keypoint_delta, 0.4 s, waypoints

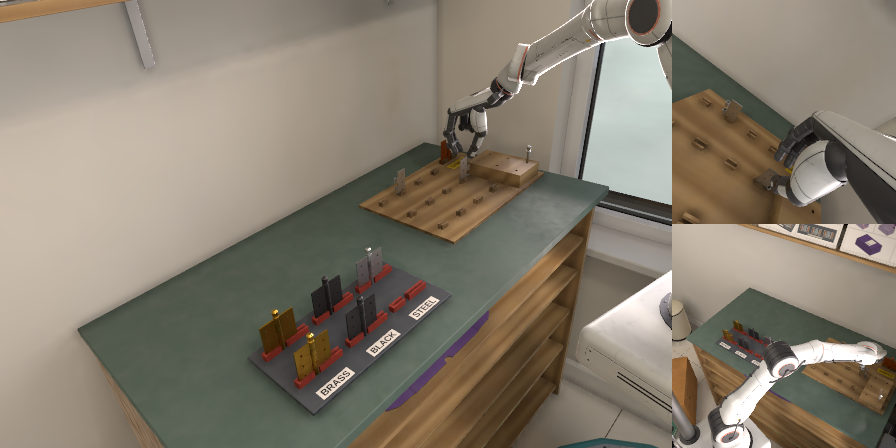R 307 559 1285, -5 100 7, -70 -8 71, 23, tips 21 45 177, 34 89 177, 8 89 178, -14 57 93, -30 56 85. Base. Camera 671, -6 51 86, 99 11 0

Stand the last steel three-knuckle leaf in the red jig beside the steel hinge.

R498500499500500499500500499t500500500m500501500r500500500l500500499 B500500500
